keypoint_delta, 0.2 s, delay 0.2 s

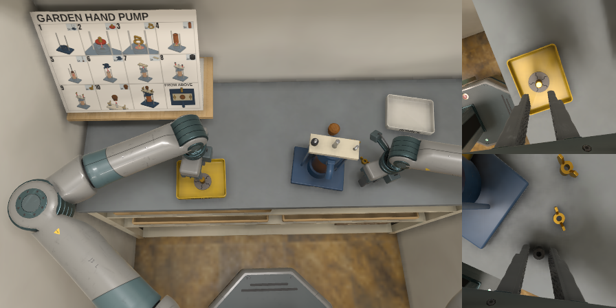R 446 1101 320, 0 100 0, 94 0 34, 34. L -95 979 319, 0 100 0, 16 0 99, 32. Base. Camera 1916, 0 94 35, 100 0 0

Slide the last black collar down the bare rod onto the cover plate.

R500500500525500509476500491 L500500500500500500500500500 B500500500
